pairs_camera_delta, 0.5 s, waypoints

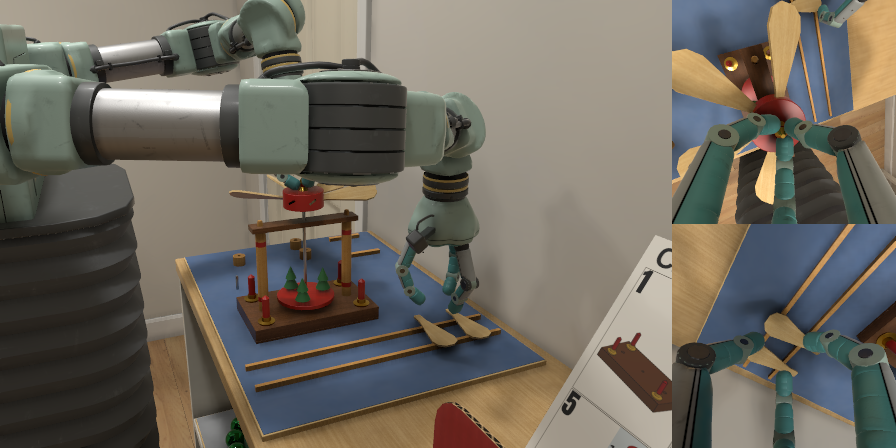R 149 101 812, 3 93 36, -47 -30 83, 43, tips 0 -30 146, 25 14 146, -25 15 146. L -49 -67 852, 18 98 9, 59 -3 -81, 8, tips 0 9 146, 12 -6 146, -12 -6 146. Base. Camera 447, 0 -95 -32

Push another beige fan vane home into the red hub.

R: position x=+7 y=+38 z=+9 rotation rx=-1.6 ry=+4.6 rz=+3.5 thumb thumb_x=+0 thumb_y=+0 thumb_z=+0 index index_x=+0 index_y=+0 index_z=+0 middle middle_x=+0 middle_y=+0 middle_z=+0 | L: position x=+0 y=+0 z=+0 grip=-8 thumb thumb_x=-1 thumb_y=-1 thumb_z=+0 index index_x=-6 index_y=+3 index_z=-3 middle middle_x=+6 middle_y=+2 middle_z=-2 | base forward=+0 left=+0 turn_left=+0.0
